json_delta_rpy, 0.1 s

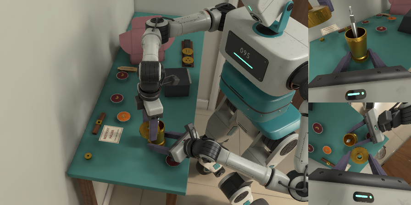R 524 2 166, 1 0 -100, 20 98 0, 69. L 467 -38 19, 31 -81 -50, -93 -36 0, 69. Base. Camera 859 624 1025, -34 -61 -72, -88 48 1

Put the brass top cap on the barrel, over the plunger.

{"right": {"position": {"x": -11.5, "y": -9.5, "z": 15.2}, "rotation": {"roll": 0.5, "pitch": 0.0, "yaw": 4.1}, "grip": 0.46}, "left": {"grip": 0.46}}
